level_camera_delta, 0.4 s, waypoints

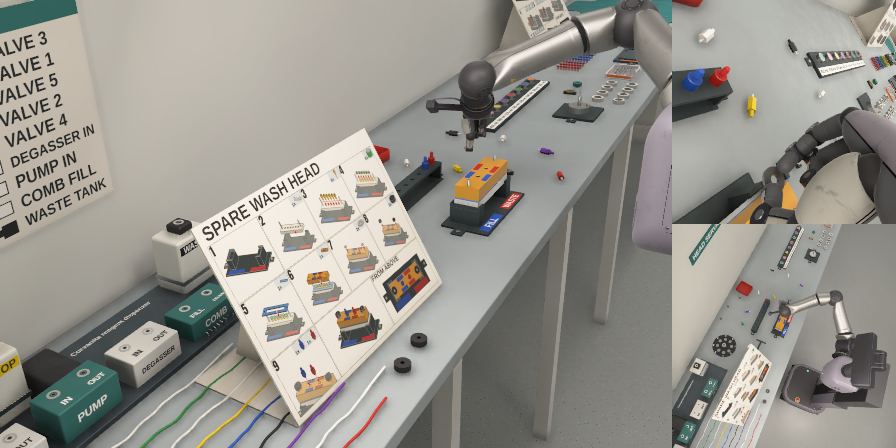R 248 597 1482, 0 100 0, 21 0 98, 5, tips 15 26 90, 15 50 92, 5 37 55, -9 35 49. Base. Camera 711, -2 45 89, 100 5 0

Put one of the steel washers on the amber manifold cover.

R475508399500490500495t500504498i501497498m500500501r500500500 B500501500
